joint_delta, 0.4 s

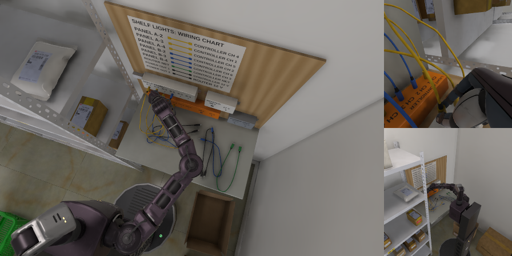R joints 89 27 -84 79 78 -50 -54, 654 -27 1068, 68 -15 -72, 0 98 -21, 2, tips 11 28 105, 13 47 106, 6 38 54, -8 36 48, -18 35 44. Torso joints 697. Base. Camera 250 -314 1977, 31 10 -94, 31 -95 1

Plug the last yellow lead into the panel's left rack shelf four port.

R504492497491487492529498t501508498i501492498m500499501r500499501l501499501
